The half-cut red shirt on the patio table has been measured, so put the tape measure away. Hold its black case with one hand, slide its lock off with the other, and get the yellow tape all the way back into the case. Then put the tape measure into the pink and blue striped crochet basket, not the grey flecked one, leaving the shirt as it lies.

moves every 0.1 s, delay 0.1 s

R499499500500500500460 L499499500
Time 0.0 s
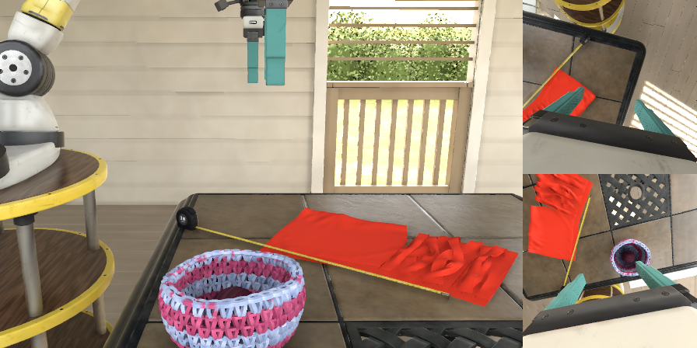C514 R502506429500600500499500400110e414424436 L493515565500600500500500600110e409422552

R495504506500501500460 L497503496499500502500
R490512516500503500460 L495510491498500505500
R486520527500505500500 L494516485497500508500
R482526536500506500465 L492520481496500510500
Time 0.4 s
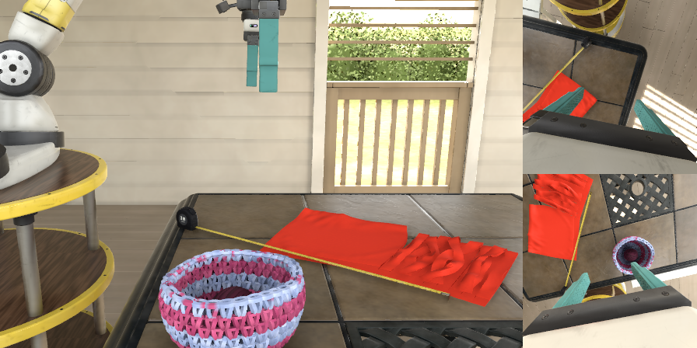C514 R498512436500600500495500400070e412423438 L492519561493600497500503600110e413425552

R479529539500507500500 L491522479495500511500
R478530540500508500500 L491522478495500511500
R479529540500508499500 L490522478495500512500
R479529540501507500500 L490523478496499512500
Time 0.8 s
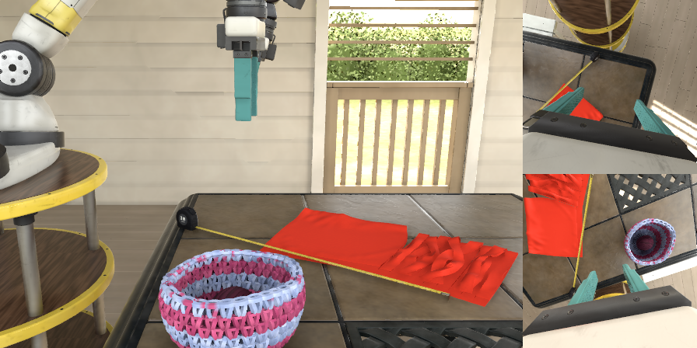C514 R489525454500600499483499401056e409420444 L488529551475596490499510599110e423431551

R479529539501507500500 L491522478496499512500
R479530539500507500500 L491522478495500512500
R479529540500507500500 L491522479495500511500
R479529540500507500500 L490522478495500511500
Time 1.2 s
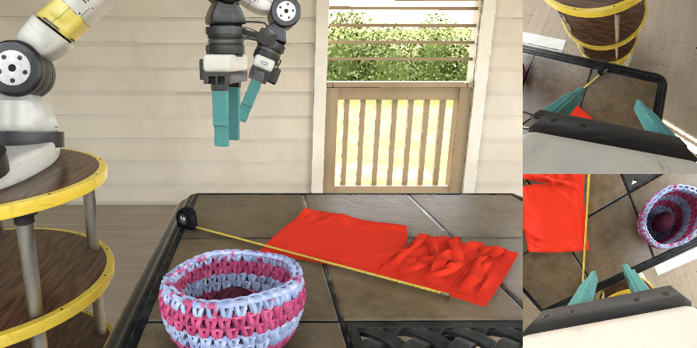C514 R481537469500600499474499403056e410420449 L485538543460590484496516599110e431438550

R479530539501507500500 L491521478495500511500
R479530539501507500500 L491521478495500512500
R479530539500508500500 L491521478495499512500
R479529540500508500500 L491521478495499511500
